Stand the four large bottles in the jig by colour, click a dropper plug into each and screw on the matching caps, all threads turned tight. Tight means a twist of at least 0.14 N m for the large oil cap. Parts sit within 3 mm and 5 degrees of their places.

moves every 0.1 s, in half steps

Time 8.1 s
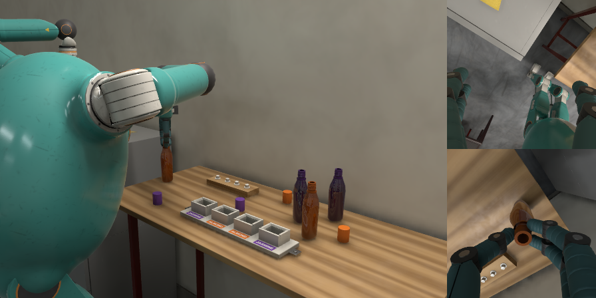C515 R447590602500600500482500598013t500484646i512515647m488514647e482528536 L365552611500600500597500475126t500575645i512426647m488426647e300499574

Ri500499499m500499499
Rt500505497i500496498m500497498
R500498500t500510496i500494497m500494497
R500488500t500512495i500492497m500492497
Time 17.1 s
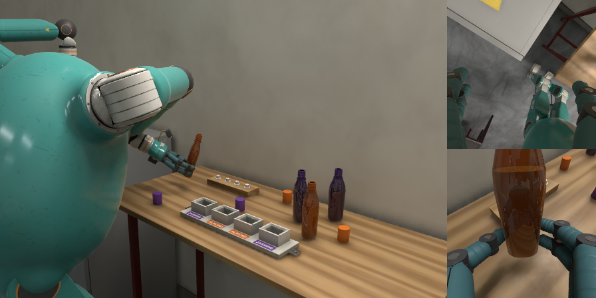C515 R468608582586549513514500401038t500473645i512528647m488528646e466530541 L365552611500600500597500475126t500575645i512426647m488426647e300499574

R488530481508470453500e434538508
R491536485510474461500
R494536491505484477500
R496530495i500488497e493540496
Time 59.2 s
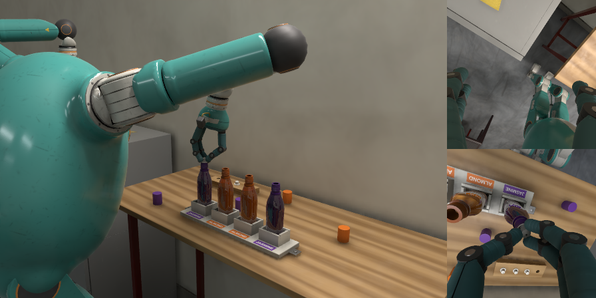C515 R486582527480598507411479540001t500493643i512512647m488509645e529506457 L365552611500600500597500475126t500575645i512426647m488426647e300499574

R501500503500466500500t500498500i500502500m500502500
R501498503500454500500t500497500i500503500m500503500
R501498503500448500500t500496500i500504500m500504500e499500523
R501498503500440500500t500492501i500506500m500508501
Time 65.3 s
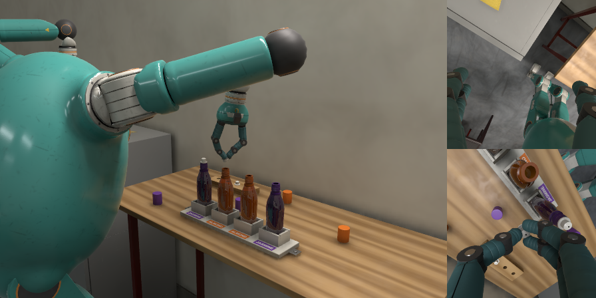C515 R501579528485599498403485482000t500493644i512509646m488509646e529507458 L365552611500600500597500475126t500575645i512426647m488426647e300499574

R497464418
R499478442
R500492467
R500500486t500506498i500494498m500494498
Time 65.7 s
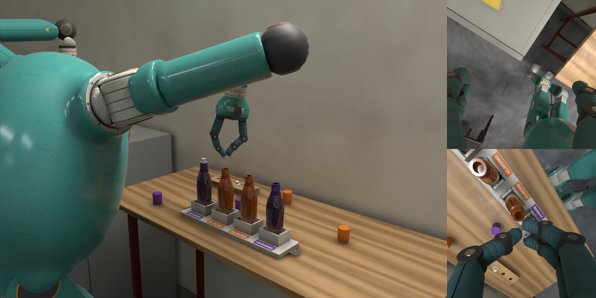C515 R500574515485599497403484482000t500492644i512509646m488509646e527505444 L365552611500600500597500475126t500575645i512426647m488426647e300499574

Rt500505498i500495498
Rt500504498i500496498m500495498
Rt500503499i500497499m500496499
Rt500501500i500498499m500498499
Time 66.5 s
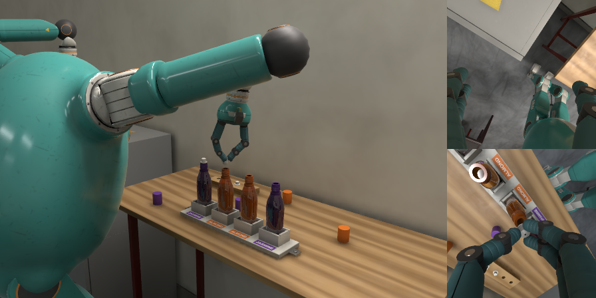C515 R501577513484599498403484482002t500491645i512510646m488510646e527507443 L365552611500600500597500475126t500575645i512426647m488426647e300499574

R502526497502500504500m500498499e499504497
R501522498
R500522500
R500524500t500501500m500499500
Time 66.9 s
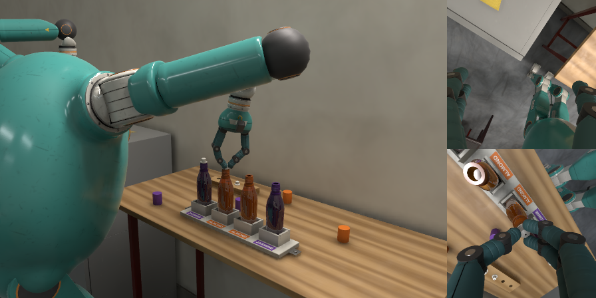C515 R501582513482598499403482481002t500491645i512509646m488510646e527508442 L365552611500600500597500475126t500575645i512426647m488426647e300499574

R502530501
R503534499t500502499i500498500m500498500
R503536499t500505498i500496500m500495499
Rt500508497i500493499m500493499
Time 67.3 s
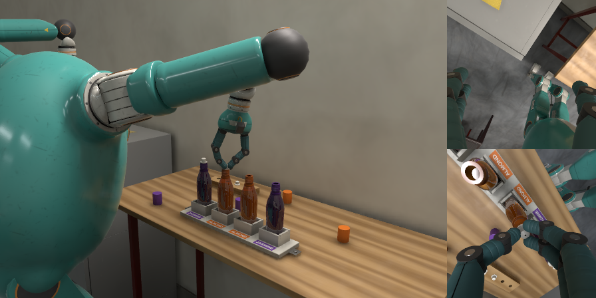C515 R501582513482598499403482481002t500491645i512510645m488510645e527508442 L365552610500600500597500475126t500575645i512426647m488426647e300498575

R503502502500500500500t500510496i500492499m500491498
hold
hold
hold
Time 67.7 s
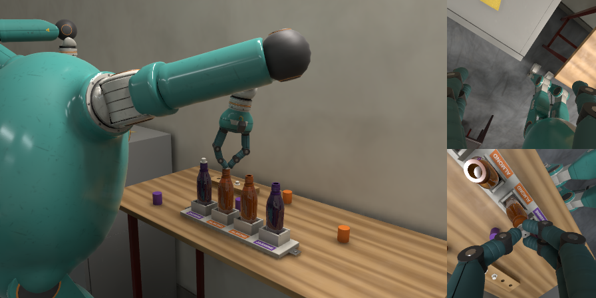C515 R502582514481598499404481481000t500492645i512509646m488509646e527508442 L365552611500600500597500475126t500575645i512426647m488426647e300499575

hold
R500502500
L502502501
R500500500i500493497
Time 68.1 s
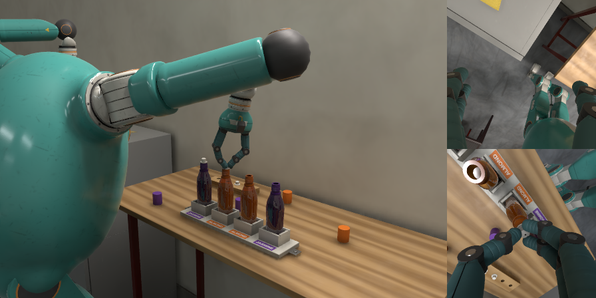C515 R501582513481598499404482481000t500492645i512509646m488508646e527508442 L365552611500600500597500475126t500575645i512426647m488426647e300499574

Rt500504497i500497498m500497498
R501498498500504500500t500495500i500505500m500504500
R501498498500520500500t500489501i500510501m500510501
R501498498500538500500t500489501i500511501m500511501
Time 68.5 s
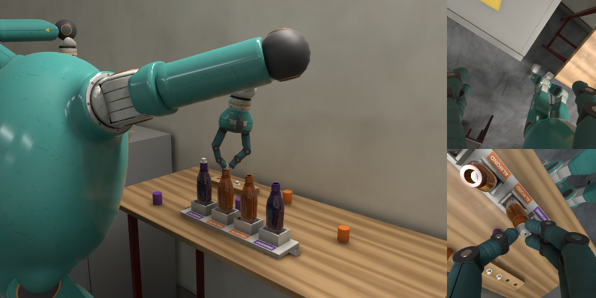C515 R501581513481598501402482491012t500485645i512514646m488514647e527508441 L365552611500600500597500475126t500575645i512426647m488426647e300499574

R500498500500544500500
R501498498500544500500i500503500m500504500 L500500500
R499498497500552500500t500499500m500501500
R499498497500560500500
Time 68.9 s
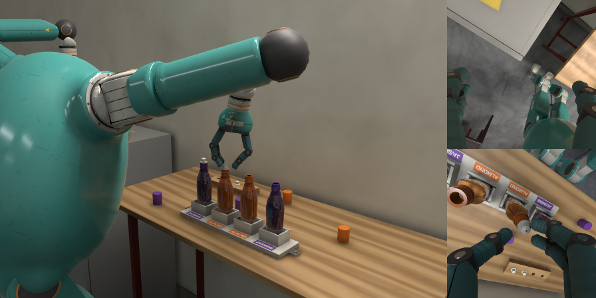C515 R502581513483598507406482527023t500480645i512519646m488520647e526508437 L365552611500600500597500475126t500575645i512426647m488426647e300499574

R499500497500558500500e491492480
R498500499500548500500
R498500499500528500500
R500500500
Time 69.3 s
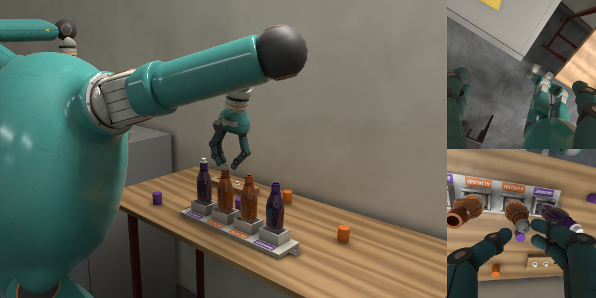C515 R501581513486598512417482553023t500480646i512519646m488520647e524507434 L365552611500600500597500475126t500575645i512426647m488426647e300499574

hold
hold
R500490500
R501478503
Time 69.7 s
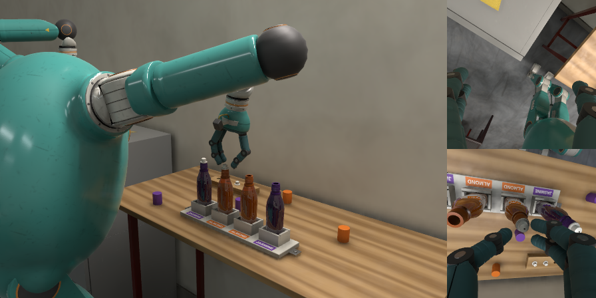C515 R501579513486598512417482553023t500480646i512519646m488520647e524507434 L365552611500600500597500475126t500575645i512426647m488426647e300499574

R502474520498498499500
R504482543496498495500
R508506569494496491500
R512532590492494490500
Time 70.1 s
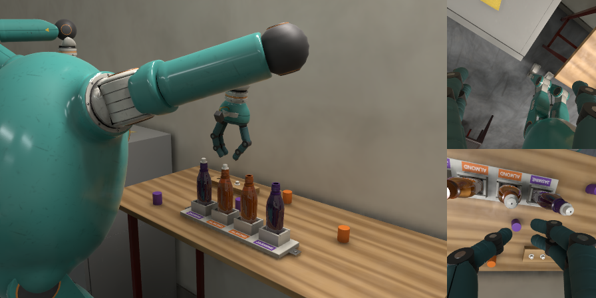C515 R503578524490599508415487551023t500480646i512519646m488520647e527506444 L365552611500600500597500475126t500575645i512426647m488426647e300499574

R512546600492494490500e518510629
R512550600492494490500e506516629
R512550597493494489500e497520621
R512552597493494489500e489530618
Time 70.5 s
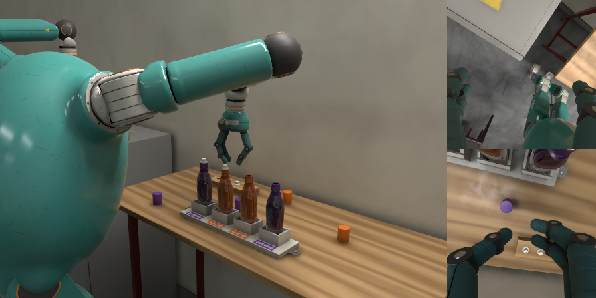C515 R506589545497600501412497548023t500480646i512519646m488520647e529509472 L365552611500600500597500475126t500575645i512426647m488426647e300498575

R512548600496494491500e482530607
R512554597498494496500e479540598
R513550596501494498500e473540587
R512550593501494498500
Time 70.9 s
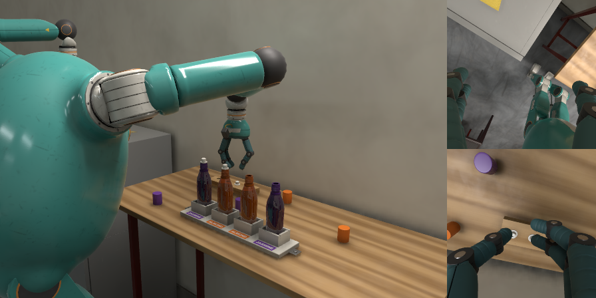C515 R509600566500600499410500544023t500480646i512519646m488520647e524517494 L365552611500600500597500475126t500575645i512426647m488426647e300498575

R511548583
R509546567503496499500
R508534543
R505524522
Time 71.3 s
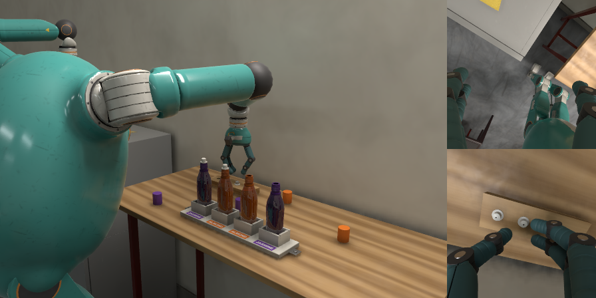C515 R510608578500600500409500542023t500480646i512519646m488520647e518526507 L365552611500600500597500475126t500575645i512426647m488426647e300498575

R502512508
hold
R501500498
R501500498
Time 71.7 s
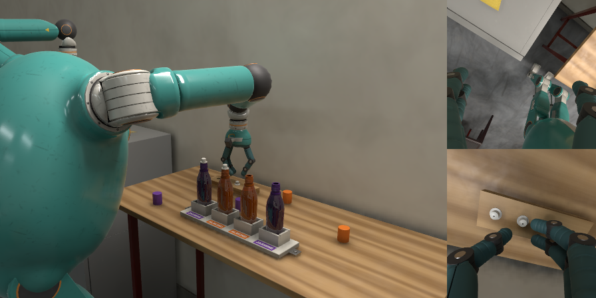C515 R510609579500600500409500542023t500480646i512519646m488520647e518527508 L365552611500600500597500475126t500575645i512426647m488426647e300498575

hold
hold
R500508500
R500518500
R501530498
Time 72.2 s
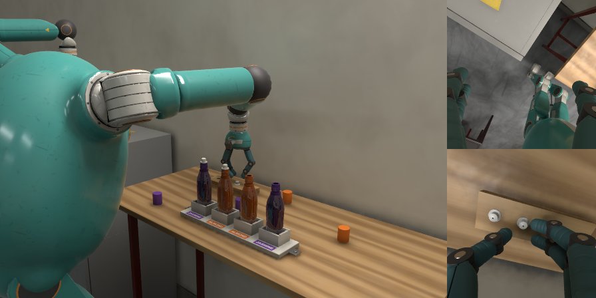C515 R510612579500600500409500542023t500480646i512519646m488520647e517528508 L365552611500600500597500475126t500575645i512426647m488426647e300498575

R503536499499500502500t500504500i500496500m500495500
R500532500t500505500
R499520502t500505500i500496500m500494500e496506507
R500510500t500505500i500495500m500494500
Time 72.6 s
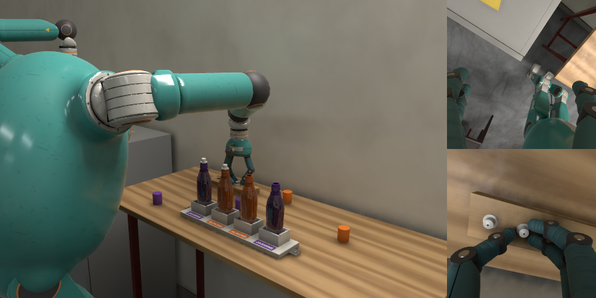C515 R511617579499600500409500542014t500484645i512516646m488515647e517532509 L365552611500600500597500475126t500575645i512426647m488426647e300498575

Rt500505500i500495500m500495500
Ri500495500
Rt500503499i500498499m500497499
Rt500507497i500495498m500493498
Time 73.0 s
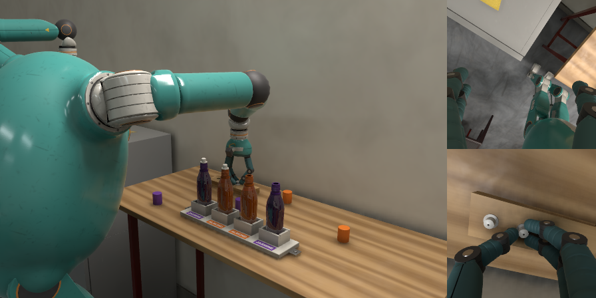C515 R511617579500600500409500542006t500488645i512511646m488511647e517532509 L365552611500600500597500475126t500575645i512426647m488426647e300498575

Rt500512495i500492497m500490496
Rt500512495i500491497m500490496
hold
hold
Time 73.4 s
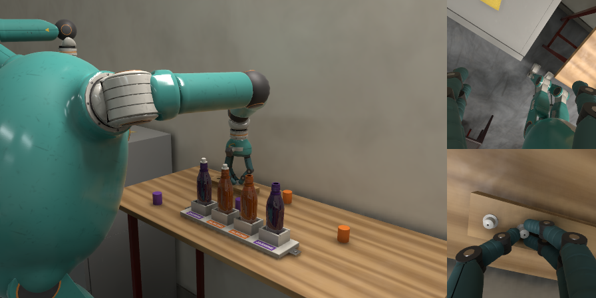C515 R511617579499600500409499542003t500490644i512511646m488510646e517532509 L365552611500600500597500475126t500575645i512426647m488426647e300498575

R500492500i500491496m500490496
R500480496
R501460479
R503448457502500504500
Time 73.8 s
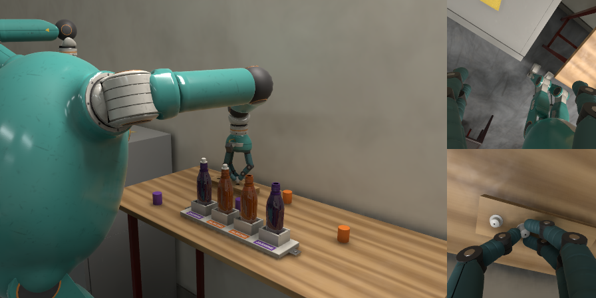C515 R511612576499600500409499542002t500491644i512511647m488509646e518529507 L365552611500600500597500475126t500575645i512426647m488426647e300498575

R508444432503500507500t500508497i500491497m500492497
R509446411502500508500i500492497e544454407
R510448402504498509500e539454397
R508452401504498509500t500507497m500493497
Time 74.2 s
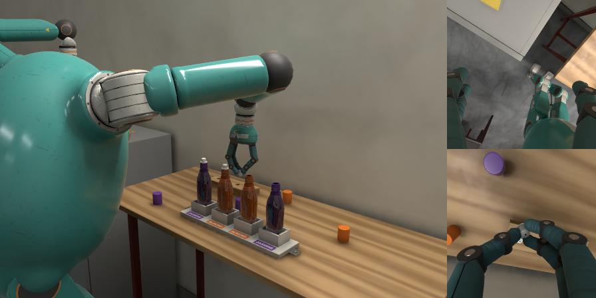C515 R512600557494600503409493541002t500492644i512512647m488509647e527519488 L365552611500600500597500475126t500575645i512426647m488426647e300498574

R508452401504500509500t500505498i500493498m500494498
R509454399501500510500t500504499i500494498m500495498
R509452399502500511500t500503499i500495498m500496498
R509452399504500509500t500502499i500496498
